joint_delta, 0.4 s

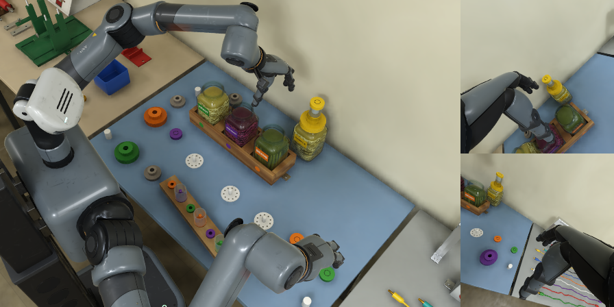R joints -39 76 83 121 100 -97 12, 339 -504 329, 0 0 -100, 100 0 0, 96, tips 17 -13 122, 29 106 123, 6 107 125, -18 107 121. L joints 111 33 -69 67 -103 88 -122, 592 -93 326, 0 0 -100, -100 0 0, 96, tips 17 10 123, 29 -102 125, 6 -103 125, -13 -41 67. Torso joints 549. Base. Camera -1 -706 1207, 35 47 -81, 81 -58 1

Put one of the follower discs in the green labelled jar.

R500500499499500500499500 L454625504737506513606465t500483501i498519500m500520500r500500500 B500500500
